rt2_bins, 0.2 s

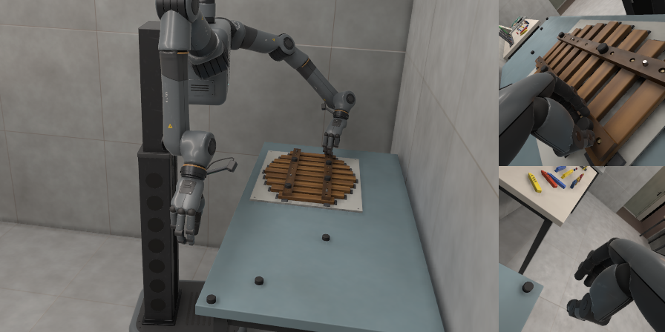R 71 -649 166, 1 -1 -100, -26 -97 1, 31, tips 17 23 123, 26 70 124, 6 71 124, -13 40 66. L 548 278 58, 0 0 -100, 41 91 0, 20, tips 17 -28 123, 25 -65 124, 6 -65 124, -14 -43 56. Base. Camera 188 -1777 814, 1 93 -38, 100 0 4

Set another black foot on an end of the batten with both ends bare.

0 128 128 128 128 128 128 173 128 128 128 128 128 128 128 128 128 128 128 128 127 125 135 128 128 128 178 128 131 128 128 125 128 128 125 128 128 129 131 128 128 128
